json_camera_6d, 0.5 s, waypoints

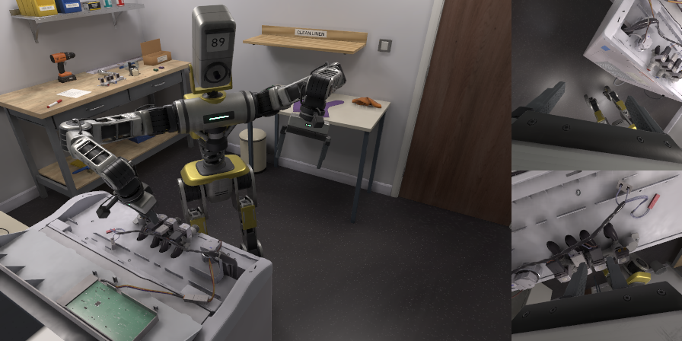R -311 134 1002, 11 60 79, -84 -37 40, 36. L 125 -34 998, -21 91 35, -96 -26 8, 110. Base. Camera 726, -2 -86 -52
{"right": {"position": [-0.311, 0.134, 1.002], "rotation": [-0.531, 0.708, -0.466, -0.840, -0.367, 0.400], "gripper": 0.036}, "left": {"position": [0.125, -0.034, 0.998], "rotation": [-0.162, 0.324, -0.932, -0.963, -0.256, 0.079], "gripper": 0.110}, "base": [0.000, 0.000, 0.000]}

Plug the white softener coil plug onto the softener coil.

{"right": {"position": [-0.380, 0.118, 1.018], "rotation": [-0.511, 0.394, -0.764, -0.859, -0.262, 0.439], "gripper": 0.036}, "left": {"position": [0.125, -0.034, 0.998], "rotation": [-0.162, 0.324, -0.932, -0.964, -0.256, 0.079], "gripper": 0.110}, "base": [0.000, 0.000, 0.000]}
